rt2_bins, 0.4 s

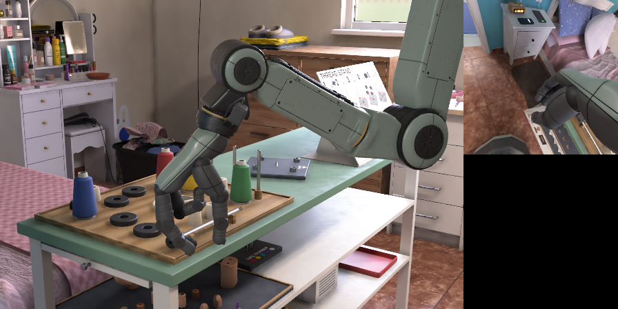R 479 194 119, -29 6 -95, 96 0 -29, 27, tips 20 33 149, 31 79 150, 8 79 150, -13 48 80. Base. Camera 401 1038 464, 4 -97 -25, -100 -4 1

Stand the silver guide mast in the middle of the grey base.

0 128 128 128 128 128 128 195 128 128 128 128 128 128 128 128 128 128 128 128 138 127 88
